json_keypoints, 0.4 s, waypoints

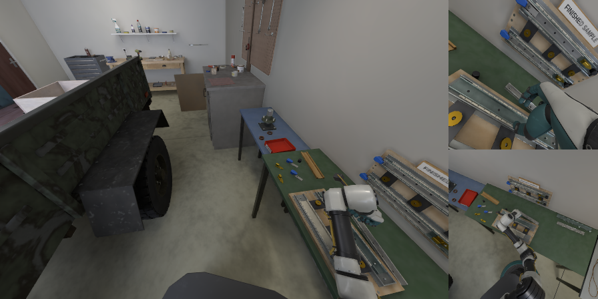R 466 -441 90, 0 0 -100, 33 -94 0, 39, tips 15 20 124, 24 74 126, 7 74 125, -10 40 66, -21 39 60. Base. Camera 75 13 698, 75 16 -64, 20 -98 0
{"arm": {"points": [466.5, -440.3, 210.1, 456.2, -412.6, 90.1, 476.0, -468.4, 90.1], "thumb": [15.2, 19.8, 124.2], "index": [24.2, 73.6, 125.7], "middle": [6.6, 74.2, 125.1], "ring": [-9.7, 40.1, 65.9], "little": [-20.9, 39.5, 59.7]}, "base": [0.0, 0.0, 0.000]}

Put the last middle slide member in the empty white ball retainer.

{"arm": {"points": [453.0, -461.6, 209.9, 447.9, -451.8, 89.0, 465.1, -484.3, 91.2], "thumb": [15.2, 31.1, 124.2], "index": [23.6, 60.4, 125.2], "middle": [6.6, 61.7, 125.2], "ring": [-9.7, 39.9, 64.7], "little": [-21.0, 39.3, 58.1]}, "base": [0.1, 0.5, 0.001]}
